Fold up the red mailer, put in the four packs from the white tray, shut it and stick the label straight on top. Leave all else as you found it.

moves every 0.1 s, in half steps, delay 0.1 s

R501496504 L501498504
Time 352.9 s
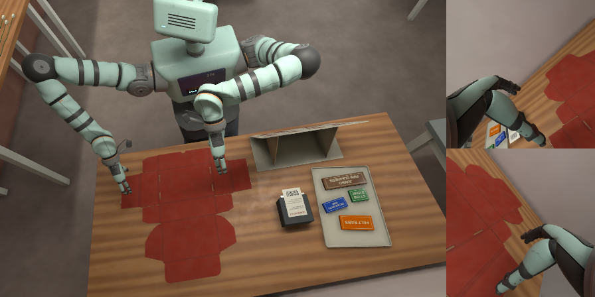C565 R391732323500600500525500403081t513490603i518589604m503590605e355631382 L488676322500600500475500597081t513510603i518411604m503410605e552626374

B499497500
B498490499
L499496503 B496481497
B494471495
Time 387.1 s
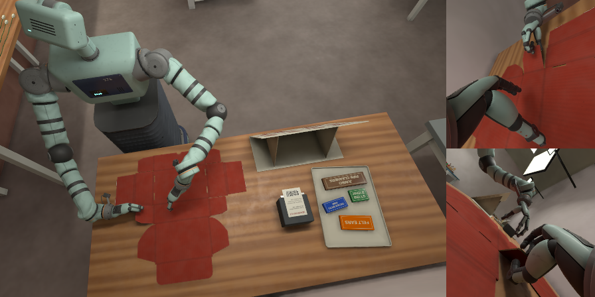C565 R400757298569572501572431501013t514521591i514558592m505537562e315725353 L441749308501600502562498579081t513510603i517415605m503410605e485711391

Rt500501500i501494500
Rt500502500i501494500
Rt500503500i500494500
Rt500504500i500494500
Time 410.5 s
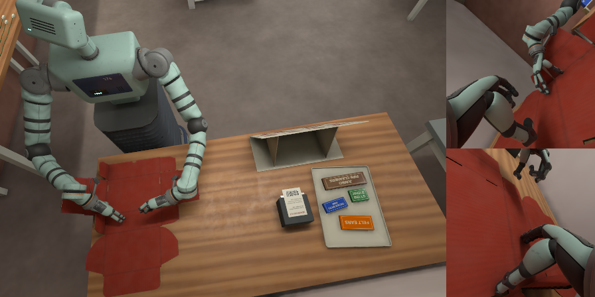C565 R369761296501600498582498442081t513489603i518589604m503590605e292722354 L411748295450582474573557539031t512491591i513431592m505463562e462727384

L460536485514472479500
L470538486513474481500
L478540490514478483500
Rm501499501 L486536494510486486500
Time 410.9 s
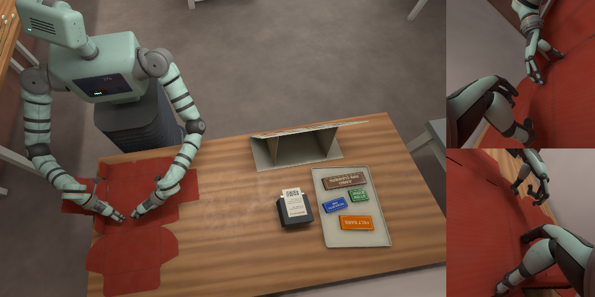C565 R369761296501600498582498442081t513489603i518589604m503590605e292722354 L403756292469592474570540559031t512491591i513431592m505463562e460727382

Rt499500500 L492526496508494491500
L497512497505498494500
Rm500499502
hold
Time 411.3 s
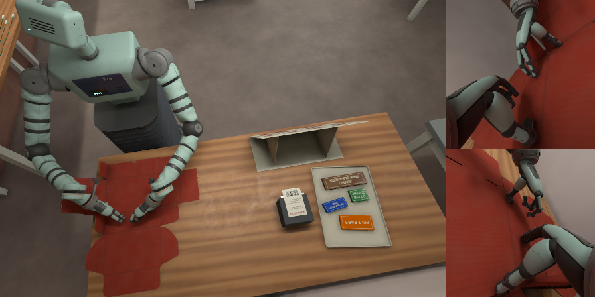C565 R369761296501600498582498442081t513489603i518589604m504590605e292722354 L401762291478595478569531566031t512491591i513431592m505463562e457727380

hold
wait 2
L501502497
hold
hold
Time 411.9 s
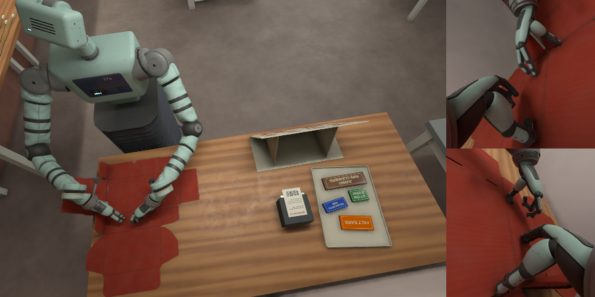C565 R369761296501600498582498442081t513489603i518589604m503590605e292722354 L401763290478595478569531566031t512491591i513431592m505463562e457727380

L521478502501510502500
Rt500501500 L547458504500522500500
L579458513500534500500
L605466519500542500500
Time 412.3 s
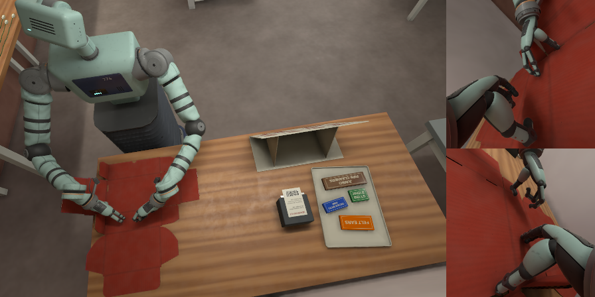C565 R369761296501600498582498442081t513490603i518589604m504590605e292722354 L408757291476595481576531557031t512491591i513431592m505463562e461724379

L614482523501544502500
L610500524503542501500
L579528519502530499500
Rt500499500 L543548511500516500500
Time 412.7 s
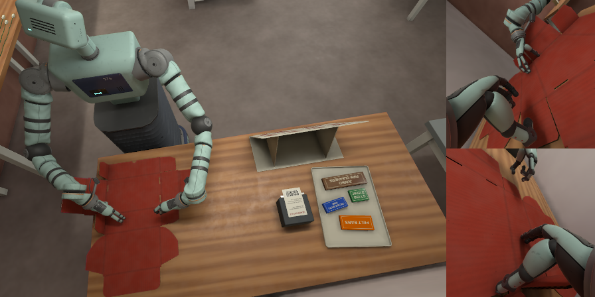C565 R369761296501600498582498442081t513490603i518589604m503590605e292722354 L431755296471595489590531532031t512491591i513431592m505463562e468716378

Rm500499502 L518546505500508500500
L502530499
L484514497501500497500
L474504496
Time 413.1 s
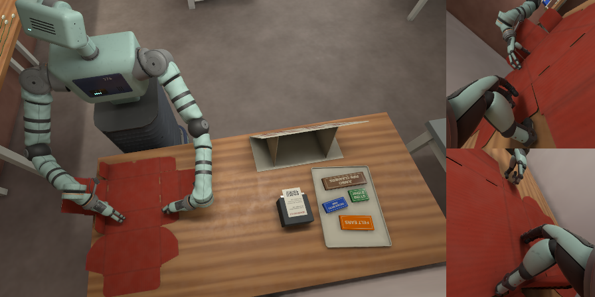C565 R369761296501600498582498442081t513489603i518589604m503590605e292722354 L434763297470595491591532527031t512491591i513431592m505463562e465716375

L480500498
L489498497t501499500
L491490497t502498500
Rm502500501 L489480499
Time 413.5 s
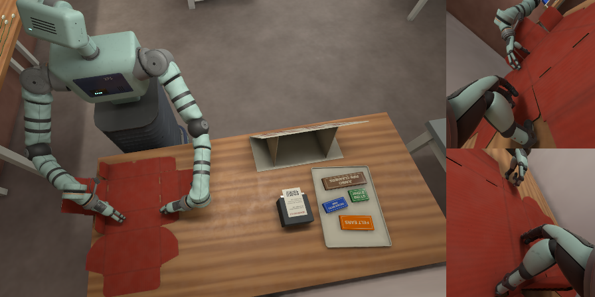C565 R370761296501600498582498442081t513489603i518589604m503588606e292722354 L432763297471595491591531527034t512493591i513431592m505463562e464717375

L485470498502500493500t502497500
Rm501501501 L480466496504500486500t502496499
L474464496507498481500t502495499
L472470496507498481500t502494498
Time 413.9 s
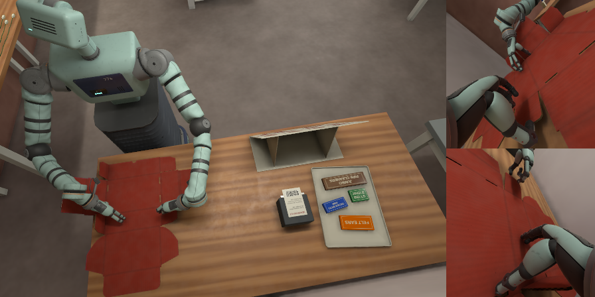C565 R370761296501600498581498442081t513489603i518589604m503589605e292722354 L431757297478597493593523527035t512494592i513431592m505463562e467715375

Rm502501502 L500494500499500504500t502494498
L529524506492500528500t502494498
L529544506493500525500
L516546503t500499500
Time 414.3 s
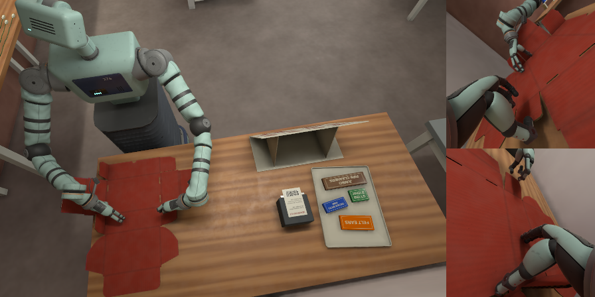C565 R369761296501600498581498442081t513489603i518589604m504590605e292722354 L433758297472596491592529527029t514489590i513431592m505463562e467714376

L504528501t499502501
Rm500500501 Lt499503501
L500500500
hold
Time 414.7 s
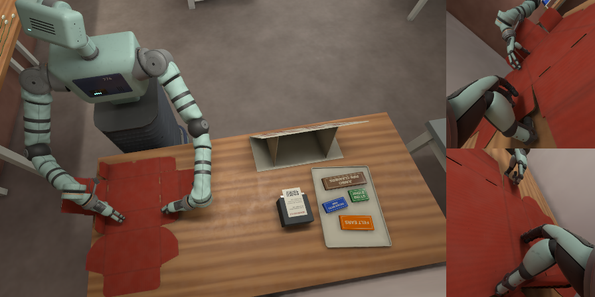C565 R369761296501600498581498442081t513489603i518589604m504590605e292722354 L434763297470595491591531527031t513490591i513431592m505463562e465716375

Rt500501500
L488500495
L476498491501500502500
Rm500500501 L481480493498496507500
L488460495494494514500
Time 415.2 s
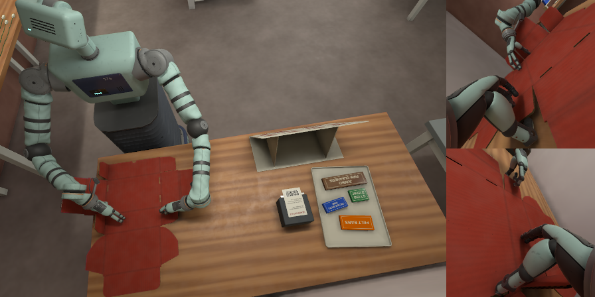C565 R369761296501600498582498442081t513490603i518589604m504590605e292722354 L431763297470595491591531527031t513491591i513431592m505463562e464717375

L489450497491496526500
L482450497490498535500
L472454496488498535500
L463462495489498531500
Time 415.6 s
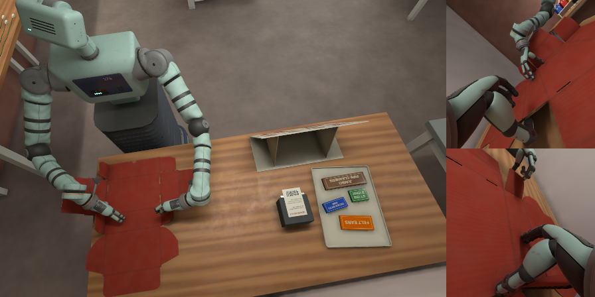C565 R369761296501600498582498442081t513489603i518589604m503590605e292722354 L428753296454587485583549527032t513491591i513431592m505463562e465719377

Rm500500502 L453474492493490519500
L446488488499480504500e495522518
L443506486505476490500t499500500
L443520485510474480500
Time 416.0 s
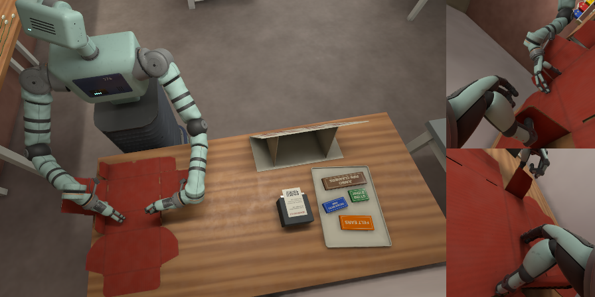C565 R369761296501600498582498442081t513489603i518589604m503590605e292722354 L417747293444579476573561531032t513491591i513431592m505463562e463723380

Rm501499502 L447530485514474477500
L456536487514474479500
L467540487515474481500
L476540489513476481500t500500499
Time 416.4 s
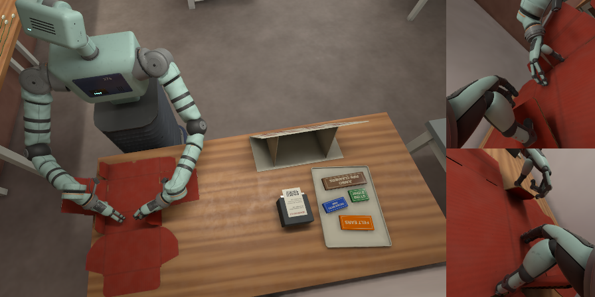C565 R369761296501600498582498442081t513490603i518589604m504590605e292722354 L406753290463589475574545551032t512491591i513431592m505463562e462724380

L483536493510484484500
Rm500499502 L490530495507490489500t501500499
L497518497505496494500
hold
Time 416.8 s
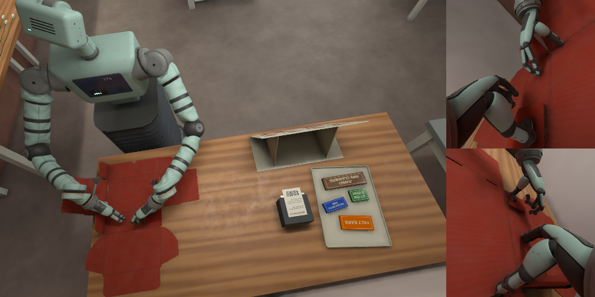C565 R369761296501600498582498442081t513490603i518589604m504590605e292722354 L403761289476595478570532563031t512491591i513431592m505463562e459723378

hold
L514486504501504502500t502502500
R498516501 L534460514501510502500
R497498505 L555436533499516503500t502502500
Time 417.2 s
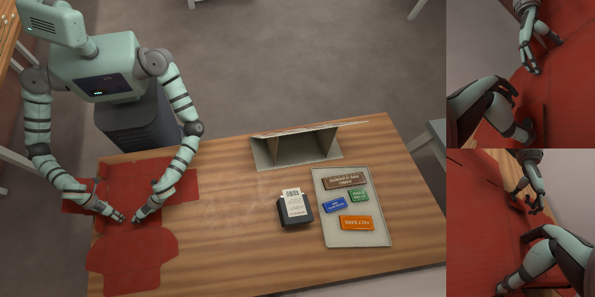C565 R369761296501600498582498442081t513490603i518589604m503590605e292722354 L404760289477595480571530563031t512490591i513431592m505463562e460723378

R497478516m500499501 L566430557500522500500
R497460551 L565444580500526500500t499500500
R494454588503502503500m500499499 L559464601500526500500
R491470610m500500499 L551482614501526502500
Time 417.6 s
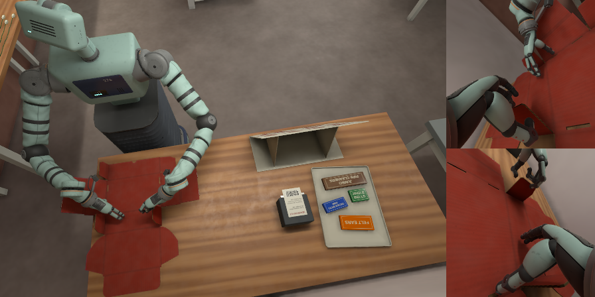C565 R369757300499600500582501442081t513490603i518589604m504589607e289721354 L417748300475595483580531552032t514492591i513431592m505463562e475718385

R489488619503502501500m500501499e466524540 L541496617501524502500
R490502614 L530510616502522499500
R492512601503502501500 L520518617502520499500
R494530569 L511524616503518501500
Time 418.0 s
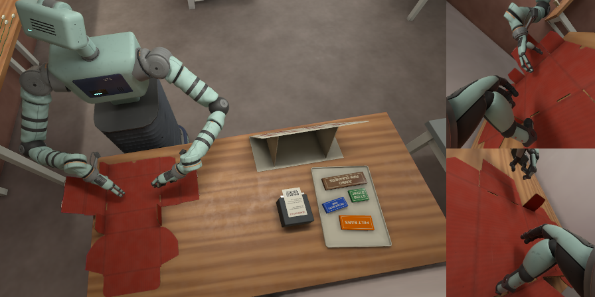C565 R367754325498600501580502441081t513490603i518589604m504589606e281726362 L426747325472595487588531537032t513491591i513431592m505463562e488716404

R496544539 L503530610503516501500
R497538518500500500500 L498542580501512502500
R499524504 L497550549
R498518501 L496542522502504499500
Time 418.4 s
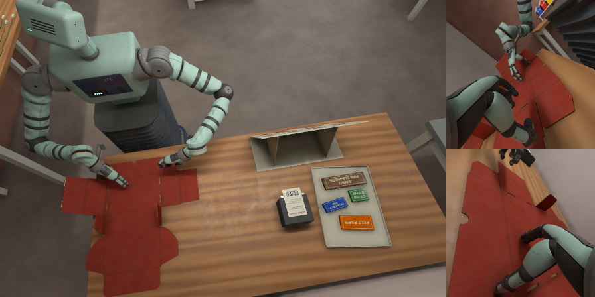C565 R367761335499600500580501440081t513490603i518589604m503590605e279730370 L428754347470595490591531528032t513491591i513431592m505463562e492717422

L499528504
L499514498
L500504500
R498514501m500499502
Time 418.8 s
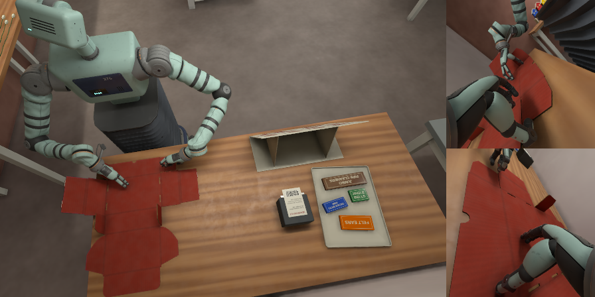C565 R367762335500600499580499440081t513490603i518589604m503590604e279731371 L427761350470595491591531526032t513491591i513431592m505463562e490720424

Rm500499503
hold
Rm501499503
L499496498
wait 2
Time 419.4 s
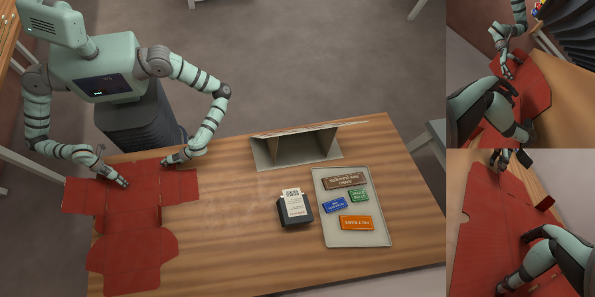C565 R367761335501600498580498440081t513490603i518589604m503590605e279731371 L428761350470595491591531526032t513491591i513431592m505463562e490720424

hold
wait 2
L500510500
L498520501
L487512498
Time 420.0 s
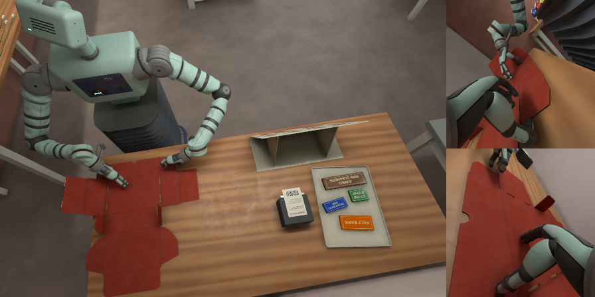C565 R367761335501600498580498440081t513490603i518589604m503590605e279731371 L428763350470595491591531526032t513491591i513431592m505463562e490720424

L476502497
L480500496
L489496499t501499500
L491488499
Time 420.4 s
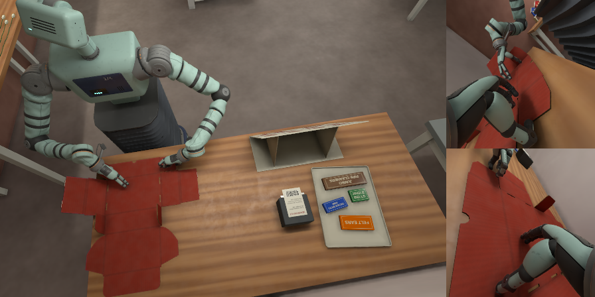C565 R367761335501600498580498440081t513490603i518589604m503589605e279731371 L425763350471595491592530526034t512493591i513431592m505463562e489722423

Rm502500502 L491480499t501497500
L487470498503500495500e507490487
Rm502501502 L480464498504500486500t501496499e511482474
L474464496506502479500t501495499e512474458
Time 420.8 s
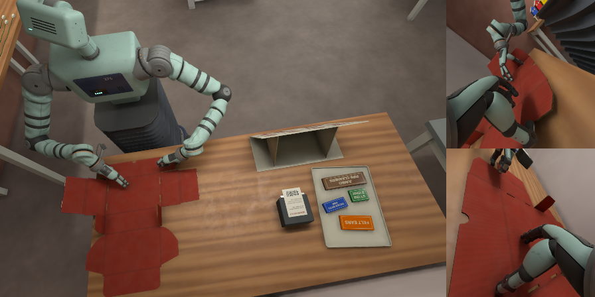C565 R367761335501600498580498440081t513490603i518589604m503589605e279731371 L424758350475596492593527527035t512494592i513431592m505463562e490720422

L474468496507500481500t501494498
L503494501500500506500
L532524507493500530500t501494498
Rm501501501 L531542505493498525500
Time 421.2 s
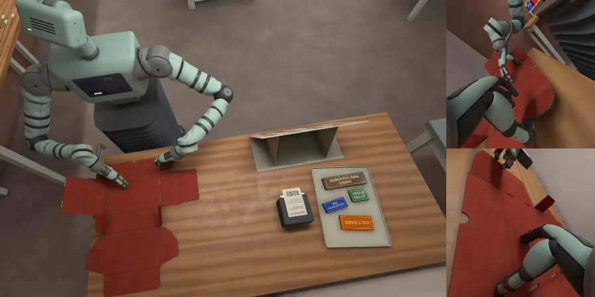C565 R367761335501600498580498440081t513490603i518589604m504589606e278731371 L424755350477597494594523526030t513490591i513431592m505463562e492715417

L515544502t500501500
L493530498t499503501
L478508496500500500500
L480478496498496507500
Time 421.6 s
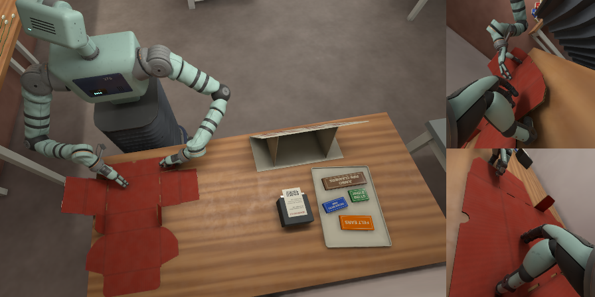C565 R367761335501600498580498440081t513490603i518589604m504590605e278731371 L425763350470595491591531526030t513490591i513431592m505463562e489721423

L489458497494494514500
L489450497491496526500
L482448497490498535500
Rm501500501 L474454496488498535500
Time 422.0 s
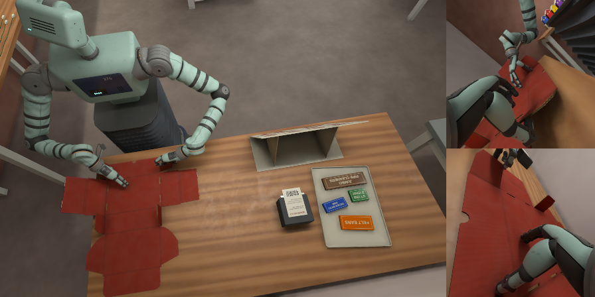C565 R367761335501600498580498440081t513490603i518589604m504590605e278731371 L421754349457589486585546527032t512491591i513431592m505463562e488722425

L463462495491498530500
L453474492495490516500
L446488488499480504500
L441504485503476491500
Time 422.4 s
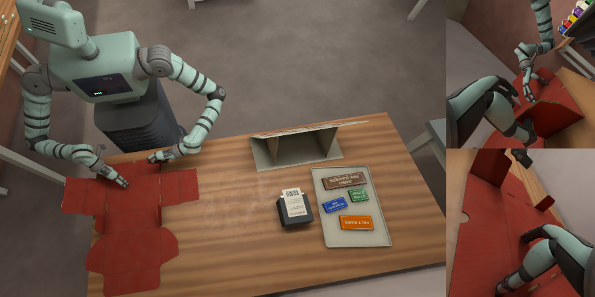C565 R367761335501600498580498440081t513490603i518589604m504590605e278731371 L412747348443579478574561529032t512491591i513431592m505463562e483728428

Rm500500501 L441518485509474481500e488510476
L450528487512474477500e474522477
L458534486514474477500e457536484
L467538487514474479500
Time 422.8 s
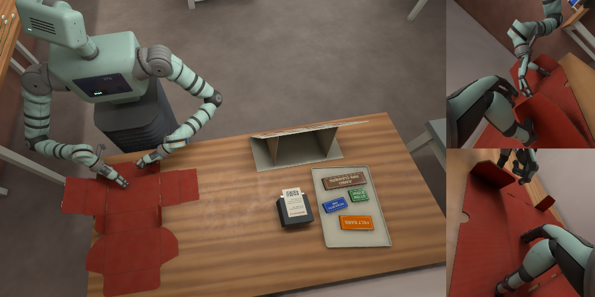C565 R367761335501600498580498440081t513490603i518589604m503590605e279731371 L400752345460588475574548547031t512491591i513431592m505463562e479732424

L476540489513474481500
Rm501500502 L484536490512482486500
L490530495509490489500t501500499
L495518497
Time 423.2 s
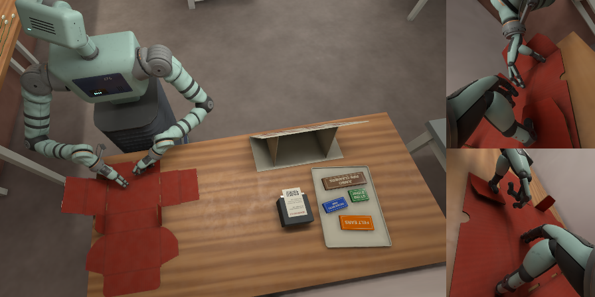C565 R367761335501600498580498440081t513490603i518589604m503590605e279731371 L396761343475594478571533562031t512491591i513431592m505463562e468740422

Rm501499502 L497510499501498497500
L499510498t502502500
Lt503502500
hold
Lt503503500
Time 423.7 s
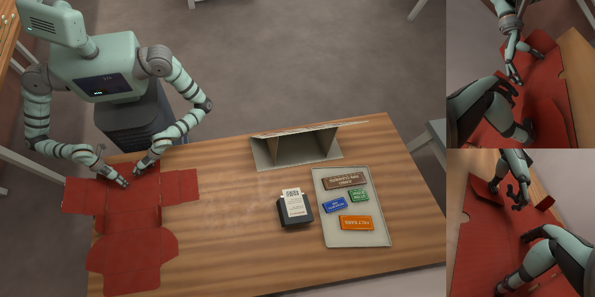C565 R367761335501600498580498440081t513490603i518589604m503590605e279731371 L396761343478595479571530564030t511490591i513431592m505463562e466741422

L506494500499502503500
Rm501498502 L520470502499506503500t504503501
R499506498 L539438503499512503500
R501490496m501498503 L556416503501516502500t501501500e576440474
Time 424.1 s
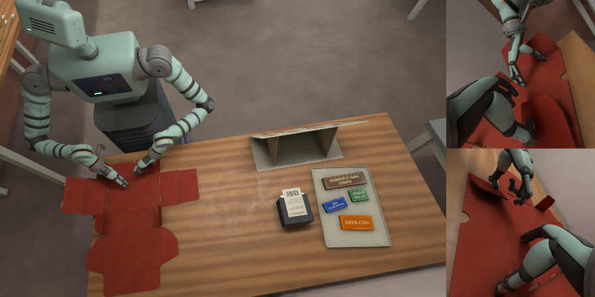C565 R367761335501600498580498440081t513490603i518589604m504591605e279731371 L398757343477595480573531562033t515492591i513431592m505463562e469739421

R506472479 L577420497500520500500t499499500e583424476
R513454450m500499500 L594440485500526500500t498499500e579414485
R518464431m499500498 L605464475500528500500t498499500e561424493
R521492426m499501498 L612486469500526500500e536448495
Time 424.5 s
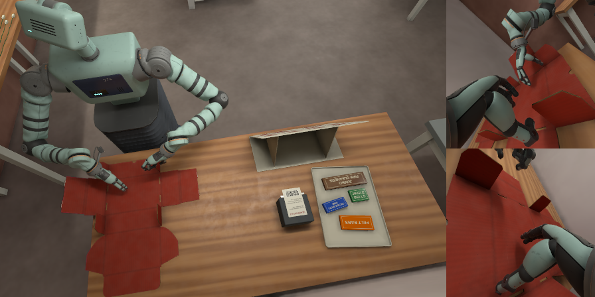C565 R369755327498600501580502440081t513490603i518589604m505588607e281728364 L417742340474595484582530548032t514492591i513431592m505463562e486723416

R517520440 L611510465501522502500
R508536466 L608526462500518500500
R500538487 L601536462500518500500
R497528499 L595540464499516498500
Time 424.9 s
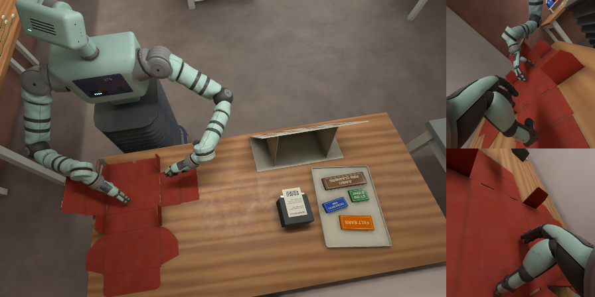C565 R372760316498600502580503440081t513490603i518589604m504589605e287726359 L441746332471595489588531535032t513492591i513431592m505463562e491715414

R497520503 L579546471499512498500
L548556481501508497500
L524554488501504497500
L506538494
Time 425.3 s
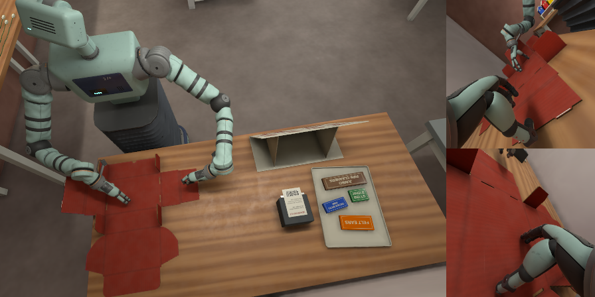C565 R372761316500600499580499440081t513490603i518589604m503589604e287727361 L456757327470595491591532527032t513492591i513431592m505463562e488716406

Rm500501502 L497520499
hold
L498500501
Rm500502502
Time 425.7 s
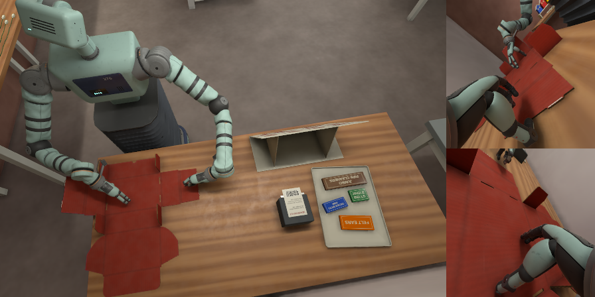C565 R372761316500600499580499440081t513490603i518589604m503589604e287727361 L456761326470595491591531527032t513492591i513431592m505463562e487718405

hold
Rm500502502
hold
Rm500503502 L500504500
L498514501
L491518499
L480510496
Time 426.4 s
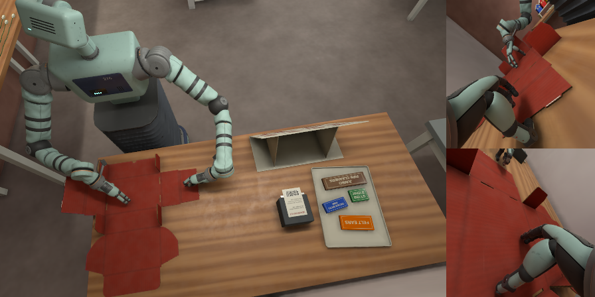C565 R372761316501600498580498440081t513490603i518589604m504589606e287727361 L456762327470595491591531527032t513492591i513431592m505463562e486719405

Rm500504501 L475502495
L484500497
L491492497t500498500
L491480499
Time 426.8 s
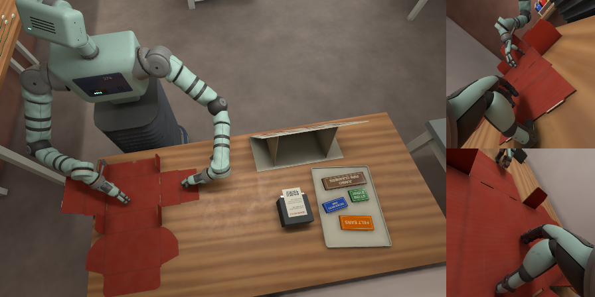C565 R372761316501600498580498440081t513490603i518589604m503588606e287727361 L453763326471595491592530527034t512493592i513431592m505463562e485720404

Rm500505500 L487466498501500497500t500497499
Rm500506500 L477452495504500486500t500496499
L462446491509500474500t501495498
Rm501507500 L443446491512500465500
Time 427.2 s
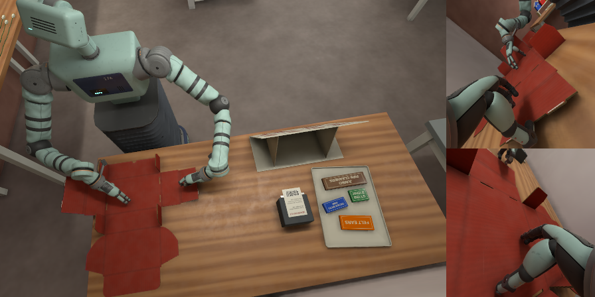C565 R372761316501600498580498440081t513490603i518589604m503588606e287727361 L452757326476597492593525527035t512494592i513431592m505463562e488716404

L465470494507500483500t500494498
Rm501507499 L528514504494502527500t501493498
L564550509487500546500t501495498
L548570506490498528500
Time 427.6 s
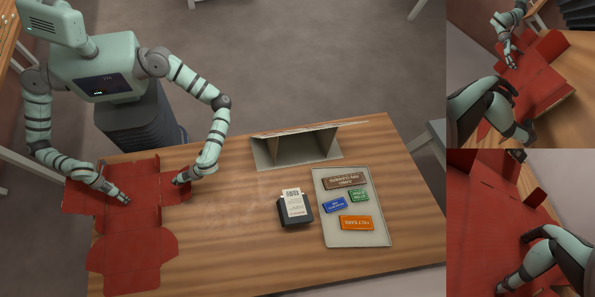C565 R372761316501600499580498440081t513490603i518589604m504590605e287727361 L449751326483598495595518527031t513490591i513431592m505463562e490712402

L513560502t500502501
L485532498t500504501
L474492496501500502500
L476446497497500505500
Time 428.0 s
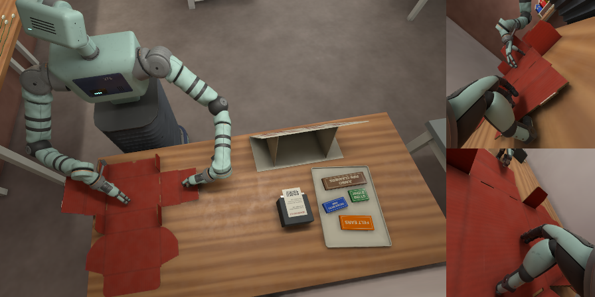C565 R372761316501600499580499440081t513490603i518589604m504589605e287727361 L453763326470595491591531526030t513489591i513431592m505463562e485719404

Rm499506501 L476418497497500509500
L467408496496500514500
L453410492497500516500
L438418490497500516500
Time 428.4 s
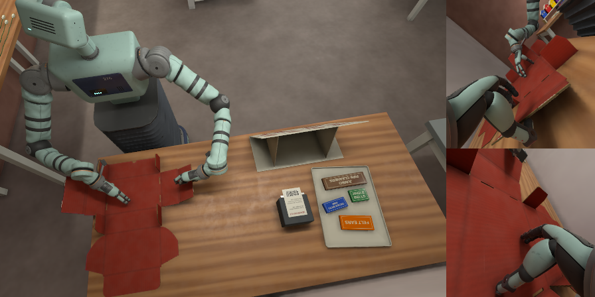C565 R372761316501600499580499440081t513490603i518589604m503589605e287727361 L447748325464593489589537526032t513491591i513431592m505463562e488716405

L427430487496500514500
L416440487497500509500
L412456486
Rm500507500 L407472485
